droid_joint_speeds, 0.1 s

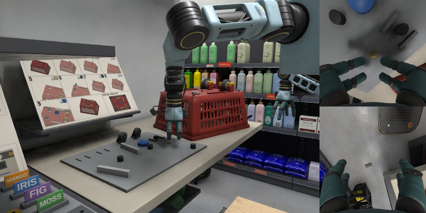R joints -12 14 7 126 17 -115 -87, 334 -301 47, 0 0 -100, 0 100 0, 112, tips 19 -66 131, 19 66 131, -19 66 131, -19 -66 131. L joints 71 82 -105 112 -106 60 1, 358 383 22, 0 0 -100, 84 -54 0, 26, tips 19 21 109, 19 -21 109, -19 -20 109, -19 21 109. Torso joints 742. Base. Camera -363 887 303, 84 -51 -17, -52 -85 0

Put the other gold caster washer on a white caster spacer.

[-0.01, 0.00, 0.00, 0.01, 0.00, 0.00, 0.00, 0.00, 0.000, 0.000, 0.000, 0.000, 0.000, 0.000, 0.000, 0.000, 0.000, 0.000, 0.000, 0.000, 0.15, -0.10, -0.28, -0.10, -0.01, -0.14, 0.03, 0.77, 0.000, 0.000, 0.000, 0.000, 0.000, 0.000, 0.000, 0.000, 0.000, 0.000, 0.000, 0.000, 0.000, 0.000, 0.000, 0.00]
